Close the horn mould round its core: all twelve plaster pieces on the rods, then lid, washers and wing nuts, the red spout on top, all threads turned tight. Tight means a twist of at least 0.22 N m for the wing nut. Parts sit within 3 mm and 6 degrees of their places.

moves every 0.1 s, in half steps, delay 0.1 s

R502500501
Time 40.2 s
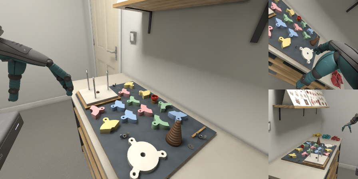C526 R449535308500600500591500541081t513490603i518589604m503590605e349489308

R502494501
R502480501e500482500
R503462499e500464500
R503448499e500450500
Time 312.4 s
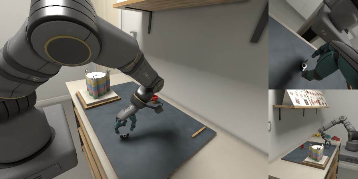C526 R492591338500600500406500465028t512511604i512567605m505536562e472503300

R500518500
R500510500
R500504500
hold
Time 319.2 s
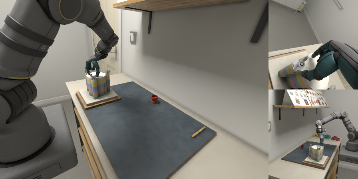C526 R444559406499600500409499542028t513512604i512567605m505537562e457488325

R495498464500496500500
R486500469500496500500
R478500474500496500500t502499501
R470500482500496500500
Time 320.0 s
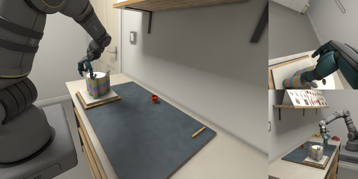C526 R437559400501600500408500538033t512507605i512567605m505537562e451484320

R491500531499496502500t501506500
R502498533500496500500t499507500
R514500531
R523500524500496500500t497504499
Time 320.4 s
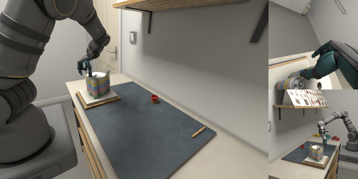C526 R435559405500600500407500536028t517512605i512567605m505537562e454486325

R531500514500496500500t496502499
R535500503502496501500t495500499
R535500492502496501500t494497500
R533500480500496500500t495495500
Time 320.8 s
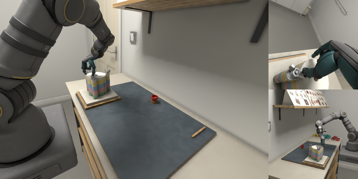C526 R440559408500600500406500534022t515518604i512567605m505537562e457488328

R526500471500496500500t496493500
R513500466500496500500t498492500
R501500464500496500500t500493501
R489500466500496500500t502494501
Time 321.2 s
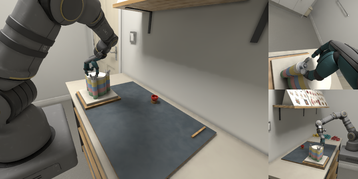C526 R443559403500600500405500531027t509513604i512567605m505537562e457488325

R479500471500496500500t503496501
R471500480500496500500t505498500
R468500490500496500500t506500500
R469500503499496502500t506502500
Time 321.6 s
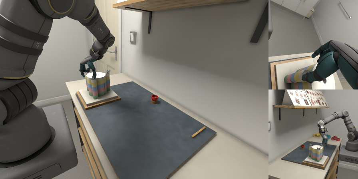C526 R439559398500600500404500528034t509506604i512567605m505537562e454485321

R469498514499496502500t505505501
R476498523500496500500t504507501
R487500529500496500500t502508500
R501500532500496500500t500509500
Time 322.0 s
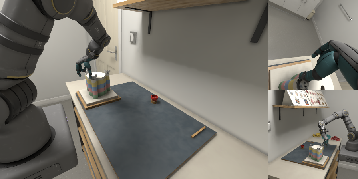C526 R434559401500600500403500526033t516506605i512567605m505537562e454485323

R511500532500496500500t498508500
R522500526500496500500t497506500
R530500518500496500500t495503499
R534500506500496500500t494500499
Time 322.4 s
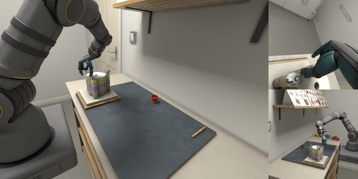C526 R436559406500600500403500524025t518515605i512567605m505537562e457489328

R536500495502496501500t494498500
R534500483502496501500t495495500
R527502474500496500500t496493500
R517502468500496500500t498492500
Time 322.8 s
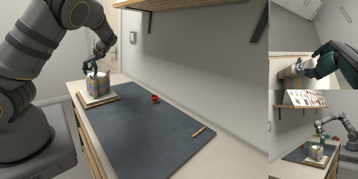C526 R441559406500600500402500521022t512518604i512567605m505537562e459490329

R503500463500496500500t500492500
R492498465500496500500t502494501
R480498473500496500500t504496501
R479500483t505498501
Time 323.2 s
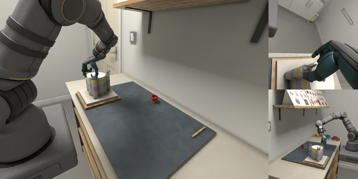C526 R442559399500600500402500519031t508509604i512567605m505537562e458488324

R486500491t506500500
Rt506502500
Rt506504500
Rt505506500
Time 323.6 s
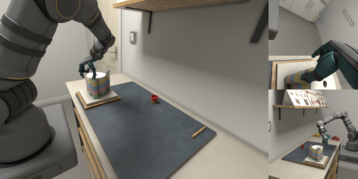C526 R440559398500600500402500518034t512506604i512567605m505537562e456487323

Rt504506500
Rt503507500
hold
R496498499t501506500
